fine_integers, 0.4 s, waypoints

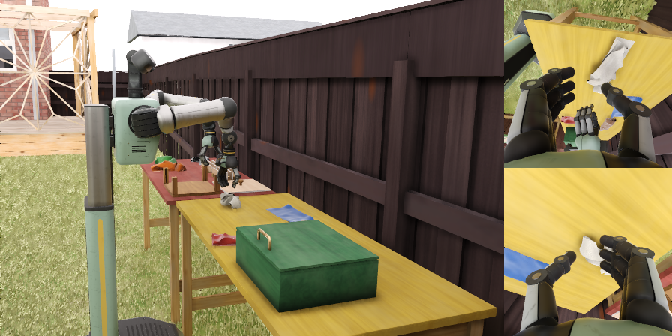R 508 94 134, 0 0 -100, -61 79 0, 36, tips 0 -28 145, 23 26 147, 0 26 147, -23 26 147. L 476 322 206, 0 -26 -97, 100 3 -1, 40, tips 0 30 145, 23 -28 147, 0 -28 147, -23 -28 147. Base. Camera -150 -2111 634, 33 93 -18, 94 -33 1
50798,9424,13355,10155,-29723,29,3599,0,-2796,14492,2303,2624,14655,0,2573,14686,-2303,2628,14651,47622,32220,20570,20479,21205,-2762,4023,0,2967,14519,2303,-2832,14665,0,-2826,14666,-2303,-2819,14689,0,0,0

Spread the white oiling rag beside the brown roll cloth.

52496,9669,10983,3098,-31294,33,3644,0,-2822,14489,2303,2647,14661,0,2566,14693,-2303,2645,14655,49454,31704,20958,19964,20240,-3995,3997,0,2937,14517,2303,-2837,14661,0,-2832,14663,-2303,-2826,14686,2,-2,-3
